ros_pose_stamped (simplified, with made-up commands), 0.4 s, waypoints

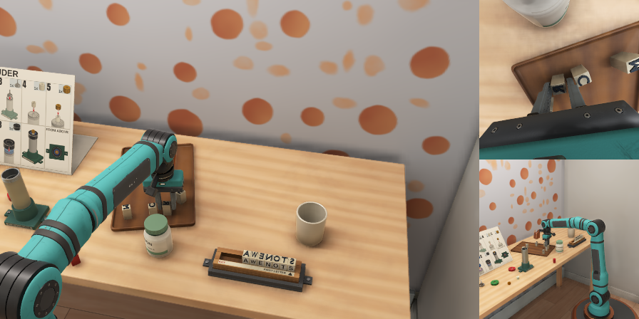R 499 -443 40, 0 0 -100, 44 90 0, 30. Camera -550 -185 1118, 69 -33 -65, -44 -90 -1
pose: {position: {x: 0.4992, y: -0.4430, z: 0.0400}, orientation: {x: -0.224, y: -0.975, z: -0.001, w: 0.003}}
gripper: {position: 0.0303}

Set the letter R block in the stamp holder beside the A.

pose: {position: {x: 0.4992, y: -0.4429, z: 0.0404}, orientation: {x: -0.224, y: -0.975, z: 0.003, w: 0.003}}
gripper: {position: 0.0003}
